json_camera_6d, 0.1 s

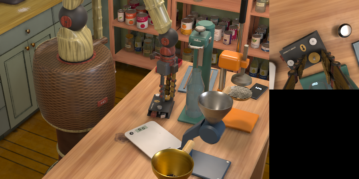R 140 22 1935, 1 85 53, 63 -42 65, 43. Camera 1116, -1 -85 -53
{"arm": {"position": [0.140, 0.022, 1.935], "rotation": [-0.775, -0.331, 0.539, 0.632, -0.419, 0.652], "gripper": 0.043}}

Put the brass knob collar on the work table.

{"arm": {"position": [0.140, 0.022, 1.935], "rotation": [-0.775, -0.331, 0.539, 0.632, -0.419, 0.652], "gripper": 0.029}}
